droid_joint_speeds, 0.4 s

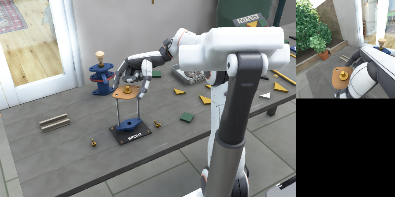R joints 19 16 99 30 96 -82, 568 72 212, -37 64 -68, 86 51 1, 60, tips 21 10 177, 22 118 178, 9 64 89, -14 61 79, -31 59 73. Torso joints 405. Base. Camera -330 465 944, 69 -37 -62, -48 -88 0

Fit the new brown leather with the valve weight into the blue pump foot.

[0.00, 0.01, 0.02, 0.02, -0.03, -0.02, 0.67, 0.003, 0.000, 0.000, 0.000, 0.000, 0.000, 0.000, 0.000, 0.000, 0.000, 0.000, 0.000, 0.000, 0.000, 0.000, 0.000, 0.000, 0.000, 0.000]
